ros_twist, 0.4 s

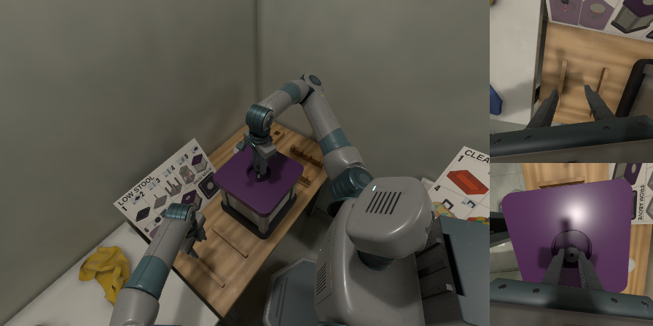R 393 -312 277, 0 0 -100, 78 -62 0, 32. L 551 1 141, 0 0 -100, -7 -100 0, 60. Base. Camera 260 227 1018, 21 -58 -79, -96 -28 -5

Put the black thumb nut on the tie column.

right_twist: {linear: {x: 0.000, y: 0.000, z: -0.057}, angular: {x: 0.00, y: 0.00, z: 0.00}}
right_gripper: {position: 0.023}
left_twist: {linear: {x: 0.000, y: 0.000, z: 0.000}, angular: {x: 0.00, y: 0.00, z: 0.00}}
left_gripper: {position: 0.060}
cmd_vel: {linear: {x: 0.000, y: 0.000}, angular: {z: 0.000}}
